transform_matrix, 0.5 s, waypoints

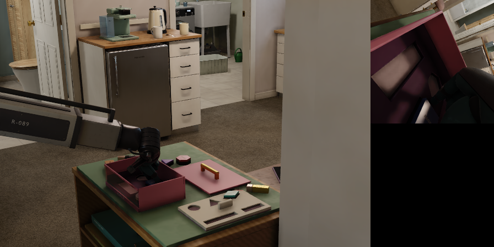R 633 -130 843, 40 -5 -91, 18 98 3, 31, tips 15 12 122, 15 83 123, 7 33 80, -8 30 71, -18 31 64. Base. Camera -358 -1411 1554, 63 71 -30, 74 -67 -3
matrix: -0.898 0.176 0.404 0.633 0.171 0.984 -0.048 -0.130 -0.406 0.026 -0.914 0.843; gripper: 0.031; thumb: 0.015 0.012 0.122; index: 0.015 0.083 0.123; middle: 0.007 0.033 0.080; ring: -0.008 0.030 0.071; little: -0.018 0.031 0.064
base: 0.000 0.000 0.000

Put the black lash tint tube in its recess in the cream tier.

matrix: -0.898 0.176 0.404 0.635 0.171 0.984 -0.048 -0.120 -0.406 0.026 -0.914 0.889; thumb: 0.015 0.014 0.122; middle: 0.006 0.036 0.086; ring: -0.008 0.032 0.078; little: -0.018 0.033 0.071
